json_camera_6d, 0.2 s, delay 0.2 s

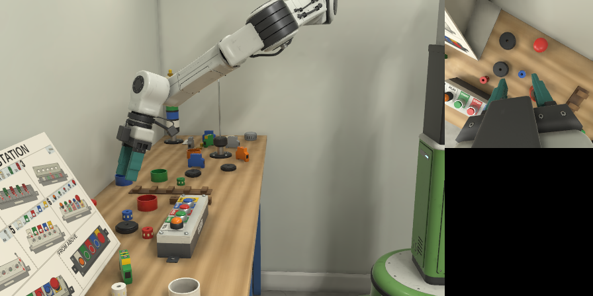R -242 63 1195, -26 96 4, -53 -18 82, 53. Base. Camera 459, -3 -97 -23
{"arm": {"position": [-0.242, 0.063, 1.195], "rotation": [-0.803, -0.193, -0.564, -0.534, -0.184, 0.825], "gripper": 0.053}, "base": [0.000, 0.000, 0.000]}

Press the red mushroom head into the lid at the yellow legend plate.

{"arm": {"position": [-0.312, 0.077, 1.219], "rotation": [-0.920, -0.250, -0.303, -0.250, -0.223, 0.942], "gripper": 0.053}, "base": [0.000, 0.000, 0.000]}
